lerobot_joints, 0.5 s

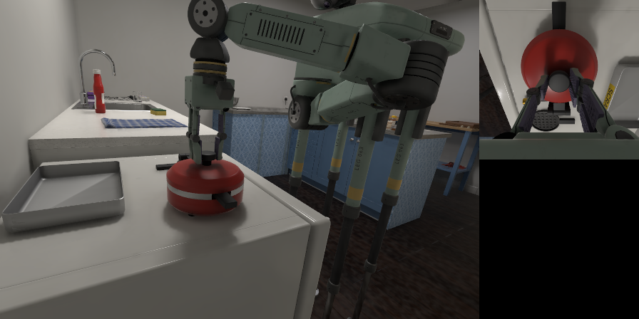R joints -77 104 73 113 -110 -100 50, 630 129 964, 0 0 -100, 100 0 0, 37. Torso joints 618. Base. Camera 805 571 1094, -48 -83 -29, -88 48 8
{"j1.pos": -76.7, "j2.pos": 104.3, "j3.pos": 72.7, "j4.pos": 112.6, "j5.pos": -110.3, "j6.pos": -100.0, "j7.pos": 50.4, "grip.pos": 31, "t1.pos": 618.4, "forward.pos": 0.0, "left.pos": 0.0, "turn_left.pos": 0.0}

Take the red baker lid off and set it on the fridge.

{"j1.pos": -76.4, "j2.pos": 105.2, "j3.pos": 71.0, "j4.pos": 111.2, "j5.pos": -111.6, "j6.pos": -101.5, "j7.pos": 50.6, "grip.pos": 0, "t1.pos": 618.6, "forward.pos": -0.1, "left.pos": 0.0, "turn_left.pos": 0.0}
